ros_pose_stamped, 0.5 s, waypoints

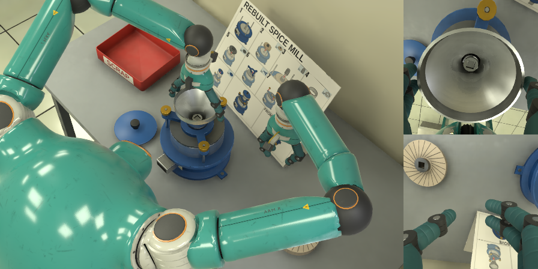R 440 -239 203, 0 0 -100, 0 100 0, 37, tips 0 -28 145, 12 26 147, -12 26 147. L 427 12 231, 1 0 -100, 2 -100 0, 126, tips 0 75 145, 12 -75 146, -12 -74 146. Base. Camera -293 -529 1382, 46 34 -82, 60 -80 1
right_pose: {position: {x: 0.4397, y: -0.2386, z: 0.2028}, orientation: {x: 0.000, y: -1.000, z: 0.001, w: 0.002}}
right_gripper: {position: 0.0368}
right_thumb: {thumb_x: 0.0000, thumb_y: -0.0276, thumb_z: 0.1454}
right_index: {index_x: 0.0115, index_y: 0.0263, index_z: 0.1468}
right_middle: {middle_x: -0.0115, middle_y: 0.0263, middle_z: 0.1468}
left_pose: {position: {x: 0.4267, y: 0.0122, z: 0.2309}, orientation: {x: -1.000, y: -0.009, z: -0.004, w: 0.002}}
left_gripper: {position: 0.1261}
left_thumb: {thumb_x: 0.0000, thumb_y: 0.0752, thumb_z: 0.1452}
left_index: {index_x: 0.0115, index_y: -0.0748, index_z: 0.1457}
left_middle: {middle_x: -0.0115, middle_y: -0.0741, middle_z: 0.1458}
base: {forward: 0.0000, left: 0.0000, turn_left: 0.000}

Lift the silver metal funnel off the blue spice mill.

right_gripper: {position: 0.0373}
right_thumb: {thumb_x: 0.0000, thumb_y: -0.0273, thumb_z: 0.1460}
right_index: {index_x: 0.0115, index_y: 0.0266, index_z: 0.1470}
right_middle: {middle_x: -0.0115, middle_y: 0.0266, middle_z: 0.1470}
left_pose: {position: {x: 0.4267, y: 0.0122, z: 0.2313}, orientation: {x: -1.000, y: -0.010, z: -0.004, w: 0.002}}
left_gripper: {position: 0.1041}
left_thumb: {thumb_x: 0.0000, thumb_y: 0.0629, thumb_z: 0.1474}
left_index: {index_x: 0.0115, index_y: -0.0606, index_z: 0.1480}
left_middle: {middle_x: -0.0115, middle_y: -0.0601, middle_z: 0.1480}
base: {forward: -0.0001, left: 0.0001, turn_left: 0.000}
